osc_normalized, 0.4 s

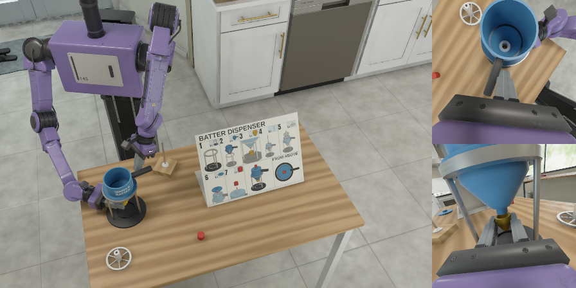R 508 162 824, 13 99 1, 99 -13 0, 30. L 442 222 962, 27 -25 -93, -69 -73 0, 0. Base. Camera 1361 629 2132, -67 -9 -74, -13 99 0

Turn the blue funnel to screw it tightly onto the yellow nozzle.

[0.007, 0.006, 0.060, 0.000, 0.000, 0.000, 1.00, 0.000, 0.000, 0.000, 0.000, 0.000, 0.000, 1.00, 0.000, 0.000, 0.000]
